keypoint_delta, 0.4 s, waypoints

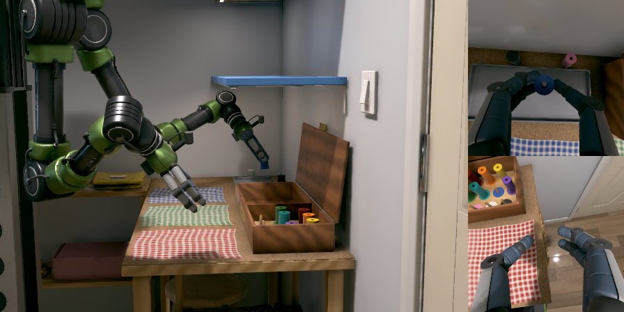R -82 265 1226, 61 79 0, 0 1 -100, 38, tips 0 -29 146, 12 27 146, -12 27 147. L 99 292 2013, 57 82 2, 4 0 -100, 21, tips 0 18 145, 12 -18 147, -12 -21 147. Base. Camera 410, 0 14 99, 100 1 0

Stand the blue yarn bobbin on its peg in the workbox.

R500500500500500500500500500t500500500i500501500m500500500 L498498334499494483512494452t500489496i500508498m500509497 B500500500
